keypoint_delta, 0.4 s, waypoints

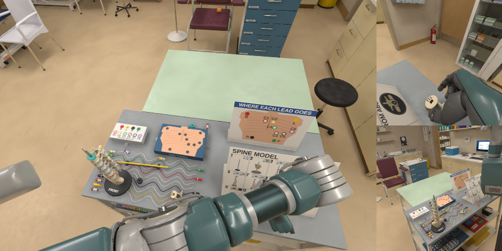R 377 906 133, 48 87 12, 23 1 -97, 28, tips 15 17 125, 15 77 125, 6 44 75, -10 40 66, -22 39 60. Base. Camera 969, -4 82 58, 100 5 0

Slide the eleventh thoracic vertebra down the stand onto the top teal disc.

R515547497501499498500499507t500500500i500500500m500500500r500500500l500500500 B500500500
